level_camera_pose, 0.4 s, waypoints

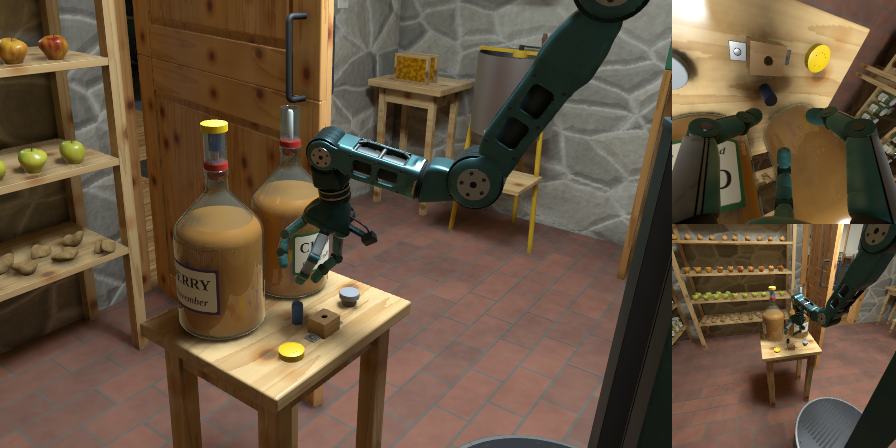R -49 545 1064, -42 88 -21, -74 -47 -47, 59, tips 0 -38 153, 33 19 153, -33 19 153. Base. Camera 656, 1 39 92, 100 -3 0
R488636516458588479426453453059t500500500i500500500m500500500 B500500500

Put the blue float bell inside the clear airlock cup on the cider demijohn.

R486642515457587476424450458059
